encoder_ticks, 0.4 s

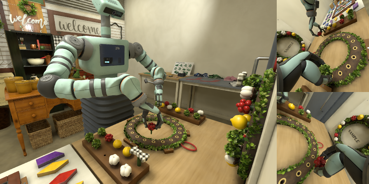R joints 46 42 -48 97 70 -68 32, 510 -115 107, -1 0 -100, 76 65 -1, 29, tips 13 18 104, 18 61 105, 3 59 105. L joints 23 45 -40 129 59 -84 48, 365 120 106, 0 0 -100, -77 64 0, 30, tips 13 -18 104, 18 -60 105, 3 -59 105. Torso joints 329. Base. Camera 824 -510 396, -68 68 -27, 71 71 0
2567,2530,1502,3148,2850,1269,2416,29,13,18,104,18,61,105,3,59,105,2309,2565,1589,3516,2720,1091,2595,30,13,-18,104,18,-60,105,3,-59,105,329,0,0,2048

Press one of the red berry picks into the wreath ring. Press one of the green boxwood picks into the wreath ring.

2557,2485,1487,3094,2803,1307,2393,14,15,38,99,18,47,102,3,52,103,2285,2529,1558,3486,2655,1120,2579,15,15,-38,99,18,-47,102,3,-53,103,329,0,0,2048
